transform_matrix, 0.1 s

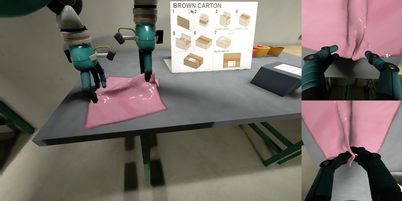R 521 -38 64, 0 0 -100, 100 2 0, 0, tips 0 -8 145, 12 4 146, -12 4 146. L 513 134 24, 0 1 -100, -100 -1 0, 65, tips 0 42 145, 12 -41 147, -12 -40 147. Base. Head -7 40. Camera 192 -10 236, 76 -9 -65, -12 -99 0
right matrix: -0.017 1.000 0.003 0.521 1.000 0.017 0.000 -0.038 0.000 0.003 -1.000 0.064; gripper: 0.000; thumb: 0.000 -0.008 0.145; index: 0.012 0.004 0.146; middle: -0.012 0.004 0.146
left matrix: 0.008 -1.000 0.002 0.513 -1.000 -0.008 0.010 0.134 -0.010 -0.002 -1.000 0.024; gripper: 0.065; thumb: 0.000 0.042 0.145; index: 0.012 -0.041 0.147; middle: -0.012 -0.040 0.147
base: 0.000 0.000 0.000
head: -0.124 0.705

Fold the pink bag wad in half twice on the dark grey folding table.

right matrix: -0.016 1.000 0.002 0.521 1.000 0.016 0.000 -0.038 0.000 0.002 -1.000 0.063; thumb: 0.000 0.017 0.130; index: 0.012 -0.016 0.136; middle: -0.012 -0.015 0.135
left matrix: 0.009 -1.000 0.002 0.513 -1.000 -0.009 0.010 0.134 -0.010 -0.002 -1.000 0.015; gripper: 0.066; middle: -0.012 -0.041 0.147
head: -0.122 0.703
